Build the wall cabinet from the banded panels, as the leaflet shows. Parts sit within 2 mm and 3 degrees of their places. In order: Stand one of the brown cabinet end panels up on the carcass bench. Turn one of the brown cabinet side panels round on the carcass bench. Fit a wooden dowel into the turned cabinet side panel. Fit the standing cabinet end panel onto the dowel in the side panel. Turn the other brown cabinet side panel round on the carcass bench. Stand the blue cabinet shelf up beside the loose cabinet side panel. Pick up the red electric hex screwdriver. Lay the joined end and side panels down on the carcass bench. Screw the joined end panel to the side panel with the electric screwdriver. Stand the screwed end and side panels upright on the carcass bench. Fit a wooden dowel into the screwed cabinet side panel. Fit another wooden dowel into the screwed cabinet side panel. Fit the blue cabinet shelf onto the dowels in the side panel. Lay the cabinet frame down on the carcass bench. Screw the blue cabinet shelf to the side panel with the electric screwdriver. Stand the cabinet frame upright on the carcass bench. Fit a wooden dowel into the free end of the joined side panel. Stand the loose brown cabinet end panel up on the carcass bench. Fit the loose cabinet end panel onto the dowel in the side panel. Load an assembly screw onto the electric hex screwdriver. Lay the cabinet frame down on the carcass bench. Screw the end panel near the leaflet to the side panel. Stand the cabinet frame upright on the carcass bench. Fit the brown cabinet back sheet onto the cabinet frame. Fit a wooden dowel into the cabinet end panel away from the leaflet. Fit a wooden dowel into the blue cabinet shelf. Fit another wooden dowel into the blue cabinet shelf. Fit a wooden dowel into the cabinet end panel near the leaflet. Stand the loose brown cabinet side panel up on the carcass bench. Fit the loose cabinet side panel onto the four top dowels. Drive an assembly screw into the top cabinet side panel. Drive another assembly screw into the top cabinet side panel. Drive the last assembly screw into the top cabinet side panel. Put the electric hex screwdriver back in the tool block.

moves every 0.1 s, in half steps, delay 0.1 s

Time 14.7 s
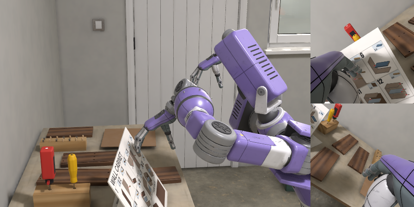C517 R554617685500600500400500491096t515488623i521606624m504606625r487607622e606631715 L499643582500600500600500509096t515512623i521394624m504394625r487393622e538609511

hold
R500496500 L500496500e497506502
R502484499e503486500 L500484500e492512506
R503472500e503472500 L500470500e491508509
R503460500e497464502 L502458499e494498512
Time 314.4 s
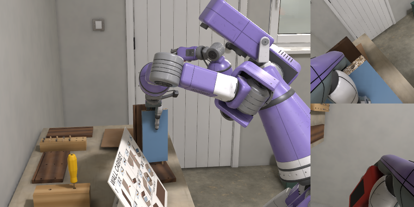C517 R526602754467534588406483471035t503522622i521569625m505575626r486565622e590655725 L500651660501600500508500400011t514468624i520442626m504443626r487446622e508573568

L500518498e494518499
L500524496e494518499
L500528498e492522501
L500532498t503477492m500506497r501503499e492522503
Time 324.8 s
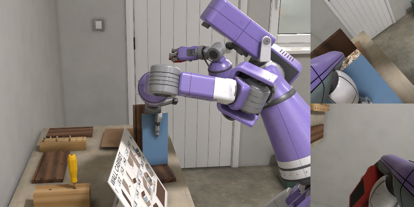C517 R527601753467533588406483471035t503522622i521569625m505575626r486565622e590655725 L500659660501600500508500400010t517471625i520445625m504447624r488449621e505582568

L505546492
L513546495
L517544496
L507544493
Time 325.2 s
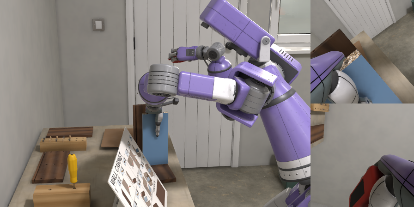C517 R526602753467534588406483471035t503522622i521569625m505575626r486565622e590655725 L501659661501600500508500400010t515471625i520445625m504447624r488449621e505582568

L495544491
L489544489
L485544488
L493544491
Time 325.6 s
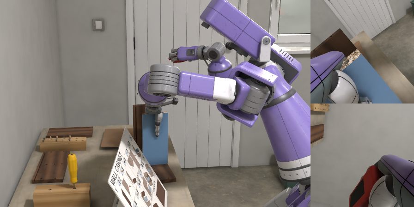C517 R527602753467534588406483471035t503522622i521569625m505575626r486565622e590655725 L500659660501600500508500400010t516471625i520445625m504447624r488449621e505582568

L503544492
L513544495
L517544496
L507544493
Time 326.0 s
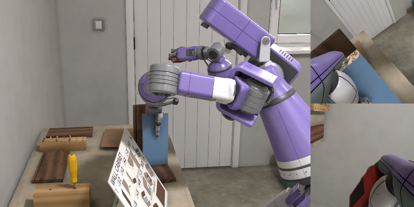C517 R526602753467534588406483471035t503522622i521569625m505575626r486565622e590655725 L501659661501600500508500400010t515471625i520445625m504447624r488449621e505581569

L495544491
L489544489
L485544488
L493544491
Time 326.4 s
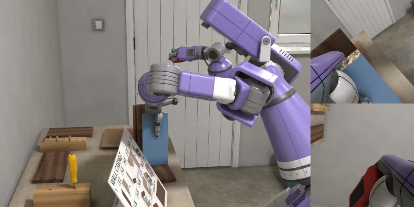C517 R527602753467534588406483471035t503522622i521569625m505575626r486565622e590655725 L500659660501600500508500400010t516471625i520445625m504447624r488449621e505582568

L503544492
L513544495
L517544496
L509544493
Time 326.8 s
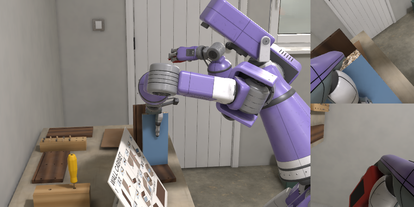C517 R526602753467534588406483471035t503522622i521569625m505575626r486565622e590655725 L501659661501600500508500400010t515471625i520445625m504447624r488449621e505581569

L495544491
L487544489
L483544488
L489544491
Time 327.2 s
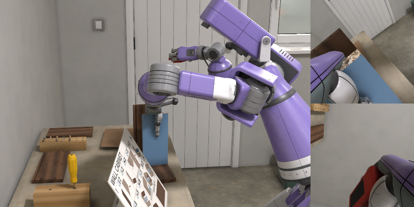C517 R527602753467534588406483471035t503522622i521569625m505575626r486565622e590655725 L500659660501600500508500400010t516471625i520445625m504447624r488449621e505581569

L499544492
L503544492
L503544492
L503544492
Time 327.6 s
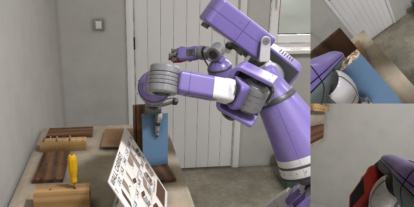C517 R526602753467534588406483471035t503522622i521569625m505575626r486565622e590655725 L500659660501600500508500400010t516471625i520445625m504447624r488449621e505581569

hold
hold
L495544491
L491546489
L489546489
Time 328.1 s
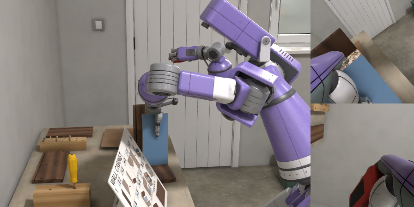C517 R526602753467534588406483471035t503522622i521569625m505575626r486565622e590655725 L500659660501600500508500400010t516471625i520445625m504447624r488449621e505581569

L487546489
L495546491
L505546492
L513546495
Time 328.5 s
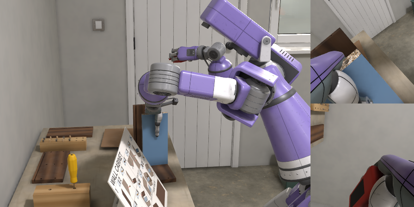C517 R527601753467534588406483471035t503522622i521569625m505575626r486565622e590655725 L500659660500600500508500400010t517471625i520445625m504447624r488449621e505581569

L517546496
L511546493
L501546492
L497546492
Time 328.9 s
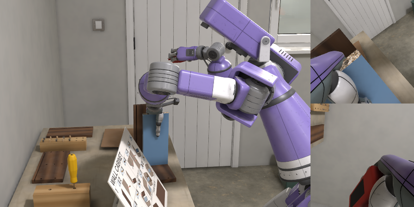C517 R526602753467534588406483471035t503522622i521569625m505575626r486565622e590655724 L501659661501600500508500400011t515472625i520445625m504447624r488449621e505580569

L497546490
hold
hold
hold
L499538492t501480494i500508497m500502499
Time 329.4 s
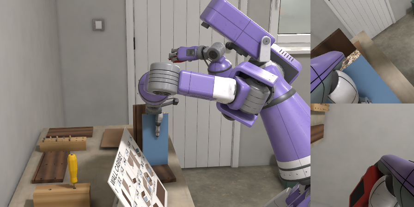C517 R526602753467534588406483471035t503522622i521569625m505575626r486565622e590655725 L500659661501600500508500400010t515472625i520445625m504447624r488449621e505581569

L499530492498500500500t500493499i500503499m500501500r500501500
L499522492t500501500i500499500m500499500r500499500
L501514492t500502500i500499500m500499500r500499500
L501506494500500500500t500502500i500499500m500498500r500498500
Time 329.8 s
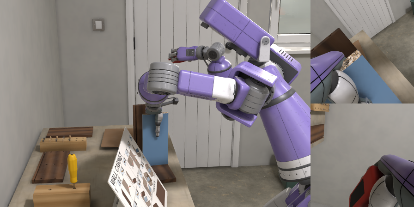C517 R526602754467534588406483471035t503522622i521569625m505575626r486565622e590655725 L500659660501600499508499400013t515473625i520444625m504445624r488448621e505581569

L501500494t500502500i500498500m500498500r500497500
L500498496t500504500i500493500m500492500r500493500
Lt500507499i500486499m500486500r500484500
Lt500504500i501487500
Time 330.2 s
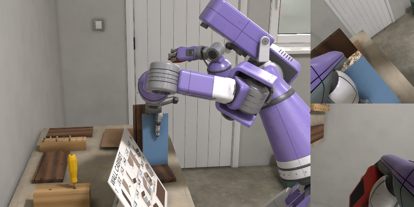C517 R526602754467534588406483471035t503522622i521569625m505575626r486565622e590655725 L500658660502600498508498400022t515476625i520438625m504439624r488442621e505580569

Lt500501500i501493500m500492501r500489500
L500500498t500499500
L500480498t500504499i501495500m500493500r499492500
L500456500m500494500
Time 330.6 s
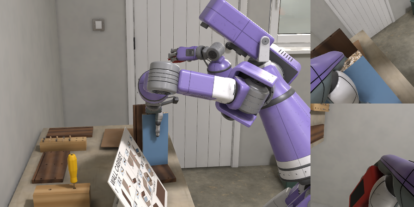C517 R526602754467534588406483471035t503522622i521569625m505575626r486565622e590654725 L500658660502600498508498400035t515479625i521428625m504429625r488428621e505580568

L500434502502500500500t500504500i500496500
L500418502
L500412500
L503414492
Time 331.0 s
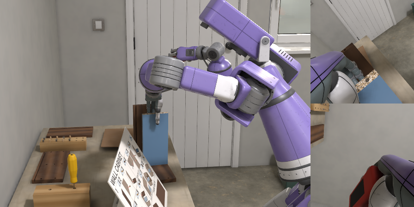C517 R526602754467534588406483471035t503522622i521569625m505575626r486565622e590655725 L500642660501600499508499400045t515483624i521423625m504423625r487422621e508575565

L512426461
L521442430498500498500e532504425
L529450411498502496500
L530456407496502496500
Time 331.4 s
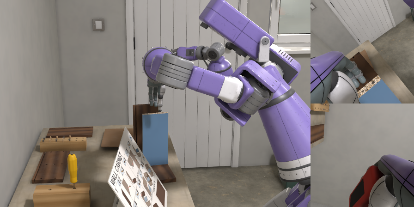C517 R526602754467534588406483471035t503522622i521569625m505575626r486565622e590655725 L504627649502600499508499400045t515483624i521423625m504423625r487422621e514571555

L530458407494500497500
L530458409494500497500
L529458411494502495500
L527464416
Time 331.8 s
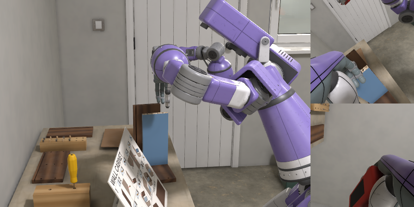C517 R526602754467534588406483471035t503522622i521569625m505575626r486565622e590655725 L510617629504600496508496400045t515483624i521423625m504423625r487422621e524577537

L519472436496500498500
L512482459
L506492481
hold
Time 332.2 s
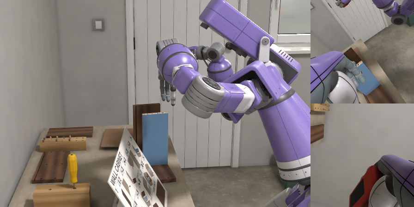C517 R526602754467534588406483471035t503522622i521569625m505575626r486565622e590655725 L514612617505600495507495400045t515483624i521423625m504423625r487422621e532583528

hold
hold
B501499500
B502497500
B504494500
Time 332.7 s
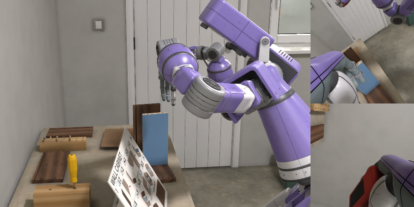C517 R526602754467534588406483471035t503522622i521569625m505575626r486565622e590655725 L514611616505600494507494400045t515483624i521423625m504423625r487422621e532583527

B506489500
B508486500
B511483500
B513479500
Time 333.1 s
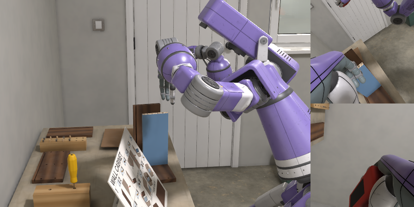C517 R525602758467534588406483471035t503522622i521569625m505575626r486565622e590655730 L514612621505600494507494400045t515483624i521423625m504423625r487422621e531583532

B514476500
B515474500
B516472500
B518469500
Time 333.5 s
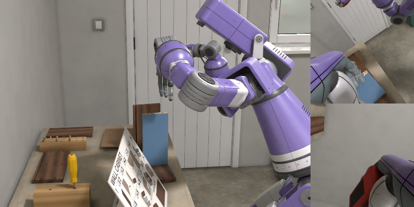C517 R524602771467534588406483471035t503522622i521569625m505575626r486565622e588655742 L513612633505600494507494400045t515483624i521423625m504423625r487422621e530583544

B520466500
B521465500
B521465500
B522463500
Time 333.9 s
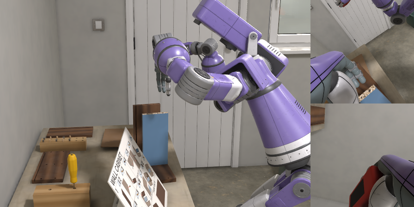C517 R522602788467534588406483471035t503522622i521569625m505575626r486565622e586655758 L511612650505600494507494400045t515483624i521423625m504423625r487422621e528583561

B522462500
B522462500
B522462500
B523462501
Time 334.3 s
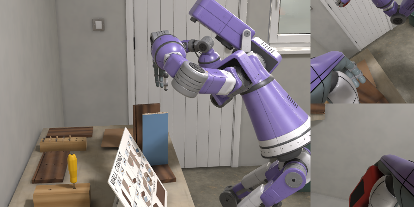C517 R520602807467534588406483471035t503522622i521569625m505575626r486565622e585655778 L509612669505600494507494400045t515483624i521423625m504423625r487422621e526583580

B522464501
B521464500
B520465500
B520466500
